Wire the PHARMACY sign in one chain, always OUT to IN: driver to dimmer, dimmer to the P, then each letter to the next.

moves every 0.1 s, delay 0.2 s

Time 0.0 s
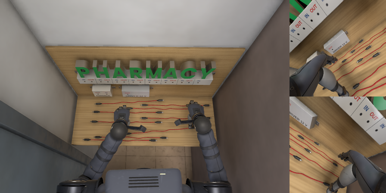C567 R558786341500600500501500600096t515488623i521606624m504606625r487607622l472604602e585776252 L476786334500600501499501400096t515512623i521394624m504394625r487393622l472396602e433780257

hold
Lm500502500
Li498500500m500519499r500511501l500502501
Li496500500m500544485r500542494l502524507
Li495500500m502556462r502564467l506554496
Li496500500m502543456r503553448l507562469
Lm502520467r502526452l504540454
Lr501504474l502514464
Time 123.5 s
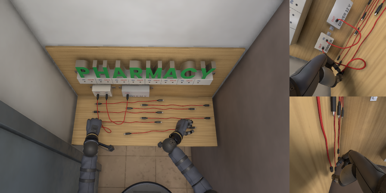C567 R565815334581557511491494599017t515524625i516569625m506544574r490540566l479539559e576785240 L431812336464587535475527407001t515466624i516442626m507456566r490458558l479459553e431787219

L502505495498499517500e497500501
L503506496498499517500e498500503
L503506497498499517500t501494499i501507498e504500503
L502507497498499517500e508502502
L502508497499499516500t500497499i500504498m500499499r500499499l500499499e504501503
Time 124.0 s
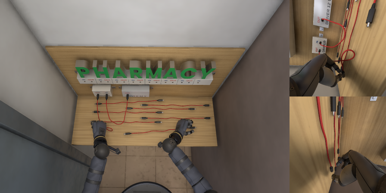C567 R565815334581557511491494599017t515524625i516569625m506544574r490540566l479539559e576785240 L431814333438572531470514406000t515461622i517448624m507456566r490458558l479459553e431787219

L502508498499499510500t499501501i499500501m499500509r500502508l500502507e499500503
Lt500500502r500502508
hold
L500500500500500500500t500497501i500502500
Lt500495500
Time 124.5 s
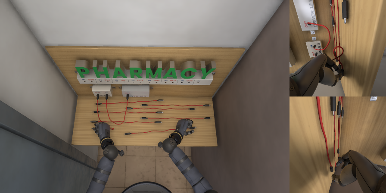C567 R565815334581557511491494599017t515524625i516569625m506544574r490540566l479539559e576785240 L431816332425559529469507405000t515462624i516447625m506456573r490460565l478461559e432787221

L500500500500499500500t500498500i500500501
L500500500500498500500t500505500i499494501
L500500501500496500500t500511500i499489500
L500500501500495501500t500511499i498485500e503500508
L501499502500494501500i498485499e502500510
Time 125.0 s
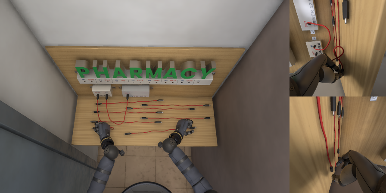C567 R565815334581557511491494599017t515524625i516569625m506544574r490540566l479539559e576785240 L431816332424559527471507404000t515462625i516446626m506456574r490460566l478461560e434788221

L500499502500493501500i499494498e504500512
L501499502500492501500i500500499e505500512
L501498502500492501500e504500512
L501499501500493501500e503500511
L500499501500494501500e501499510
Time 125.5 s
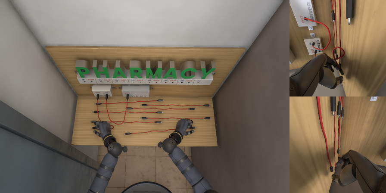C567 R565815334581557511491494599017t515524625i516569625m506544574r490540566l479539559e576785240 L432816332420558517484507402011t515471624i515434625m506456575r490460566l478461560e435788227

L501500500500496500500
L500499501500497500500e497498507
Le495499506
hold
hold
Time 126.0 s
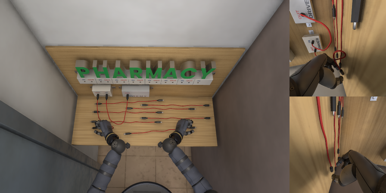C567 R565815334581557511491494599017t515524625i516569625m506544574r490540566l479539559e576785240 L432815333419557510492507401011t515471624i515434625m506456574r490460566l478461560e435787231

hold
hold
L500500500499500497500e496499502
L499501501499500494500e493498503
L498502501498499491500
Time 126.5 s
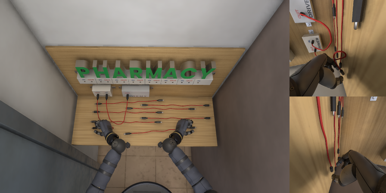C567 R565815334581557511491494599017t515524625i516569625m506544574r490540566l479539559e576785240 L432816332419558510492506400011t515471624i515434625m506456574r490460566l478461560e434787232

L497502501498499488500
L498502502498499487500
L498502501498499488500
L499501501499500491500
L499501501499500494500
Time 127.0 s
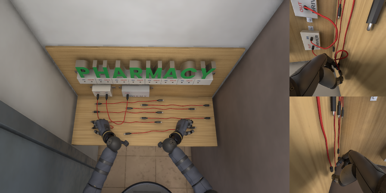C567 R565815334581557511491494599017t515524625i516569625m506544574r490540566l479539559e576785240 L431817333432573506495504400011t515471624i515434625m506456574r490460566l478461560e432787232

hold
L500500500
hold
hold
L499500500t500496500i500504500
L498500501
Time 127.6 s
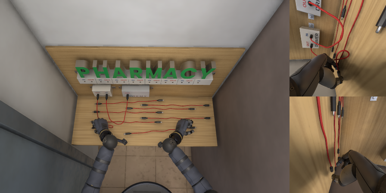C567 R565815334581557511491494599017t515524625i516569625m506544574r490540566l479539559e576785240 L431818333437578505495503400011t515471624i515434625m506456574r490460566l478461560e432787232

Lt500496500i500504500
Lt500496500i500504500
Li500504500
Lt500497500i501504500
Lt500496500i501505500
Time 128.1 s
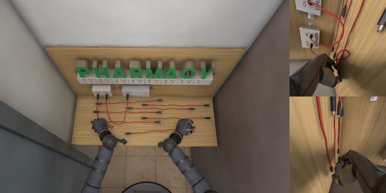C567 R565815334581557511491494599017t515524625i516569625m506544574r490540566l479539559e576785240 L430818334437578505495503400003t515466624i515440625m506456574r490460566l478461560e431787232

Lt500497499i500503499
Lt501492497i501509497m500500498r500499498l501499498
Lt501487496i502513495m501500497r500500497
Ll501499497
Lm500500497r500500497l501500497
